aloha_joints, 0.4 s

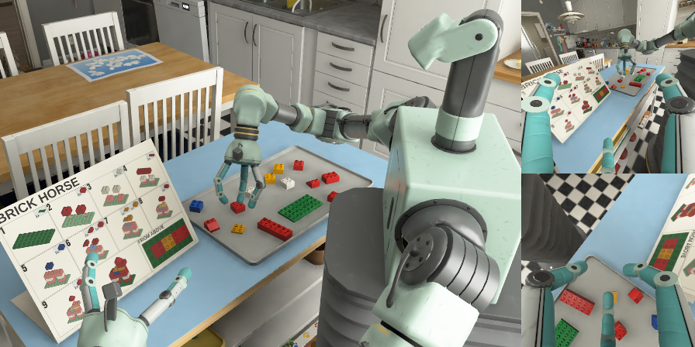R joints 44 52 -32 115 -128 115 -141, 434 -223 976, 2 49 -87, 88 -42 -21, 56, tips 0 -42 146, 29 17 146, -29 17 146. L joints 33 39 3 93 -96 109 -154, 487 233 1116, 11 -98 -14, -91 -16 38, 142, tips 0 82 147, 71 -41 147, -71 -41 147. Torso joints 399. Base. Camera 203 729 1676, 15 -83 -54, -98 -19 1
[0.576, 0.677, 0.045, 1.631, -1.681, 1.897, -2.695, 1.00, 0.000, 0.082, 0.147, 0.071, -0.041, 0.147, -0.071, -0.041, 0.147, 0.761, 0.904, -0.551, 2.001, -2.229, 2.015, -2.453, 0.40, 0.000, -0.042, 0.146, 0.029, 0.017, 0.146, -0.029, 0.017, 0.146, 0.399, 0.000, 0.000, 0.000]

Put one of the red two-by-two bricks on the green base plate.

[0.578, 0.678, 0.046, 1.632, -1.681, 1.898, -2.692, 1.00, 0.000, 0.082, 0.147, 0.071, -0.041, 0.147, -0.071, -0.041, 0.147, 0.990, 0.942, -0.883, 1.853, -2.517, 2.171, -2.431, 0.44, 0.000, -0.039, 0.147, 0.034, 0.020, 0.147, -0.034, 0.020, 0.147, 0.397, 0.000, 0.000, 0.000]
